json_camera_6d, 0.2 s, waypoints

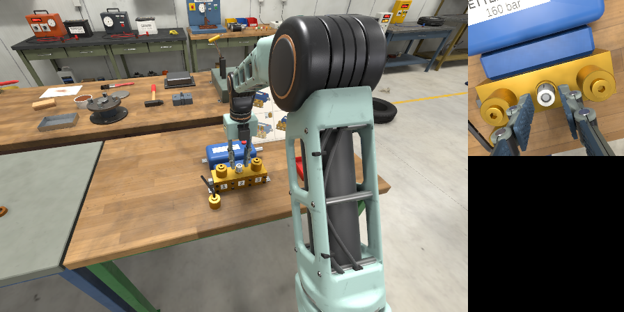R 19 20 737, 0 76 65, 97 -16 19, 36. Base. Camera 1487, 0 -76 -65
{"arm": {"position": [0.019, 0.020, 0.737], "rotation": [-0.254, -0.630, 0.734, 0.967, -0.164, 0.193], "gripper": 0.036}, "base": [0.000, 0.000, 0.000]}

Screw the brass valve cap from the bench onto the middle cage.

{"arm": {"position": [0.014, 0.010, 0.720], "rotation": [-0.276, -0.626, 0.730, 0.961, -0.178, 0.210], "gripper": 0.036}, "base": [0.000, 0.000, 0.001]}
